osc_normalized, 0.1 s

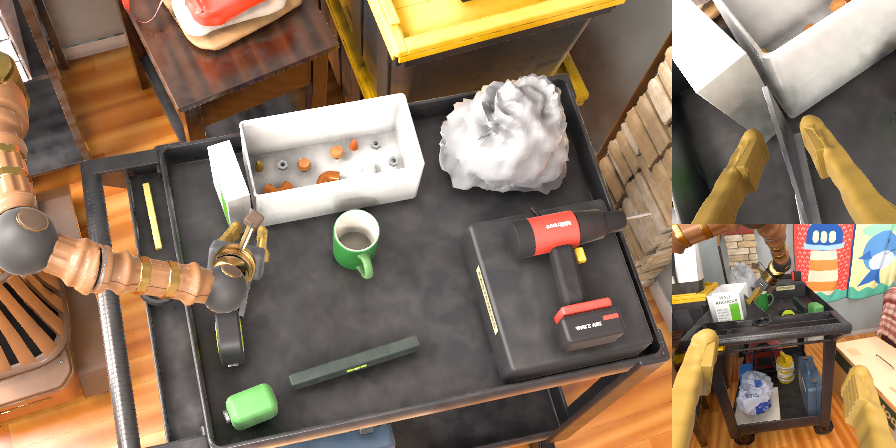R 337 -95 984, 19 98 -7, 92 -20 -32, 100. L 318 570 875, -64 34 -69, 47 88 0, 28. Camera 959 453 2438, -36 16 -92, 32 95 4

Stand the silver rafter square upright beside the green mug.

[0.000, 0.000, 0.000, 0.000, 0.000, 0.000, -1.00, -0.007, 0.003, -0.006, 0.000, 0.000, 0.000, 0.52]
